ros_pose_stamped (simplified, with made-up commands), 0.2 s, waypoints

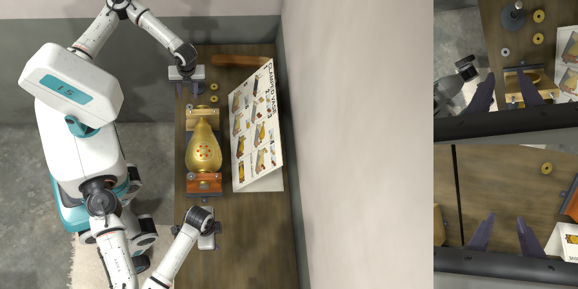R 344 -390 178, 18 -5 -98, 30 95 0, 46. L 437 179 153, -1 -1 -100, 96 -28 -1, 46. Base. Camera 199 -742 1769, 15 39 -91, 94 -34 2
right_pose: {position: {x: 0.3443, y: -0.3900, z: 0.1779}, orientation: {x: 0.154, y: 0.984, z: -0.013, w: 0.094}}
right_gripper: {position: 0.0464}
left_pose: {position: {x: 0.4369, y: 0.1786, z: 0.1527}, orientation: {x: 0.800, y: 0.600, z: -0.010, w: 0.002}}
left_gripper: {position: 0.0461}
base: {forward: 0.0000, left: 0.0000, turn_left: 0.000}

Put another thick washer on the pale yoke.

right_pose: {position: {x: 0.3445, y: -0.3902, z: 0.1778}, orientation: {x: 0.154, y: 0.984, z: -0.014, w: 0.094}}
left_pose: {position: {x: 0.4415, y: 0.1959, z: 0.0963}, orientation: {x: 0.788, y: 0.616, z: -0.001, w: 0.000}}
base: {forward: -0.0001, left: 0.0000, turn_left: 0.000}
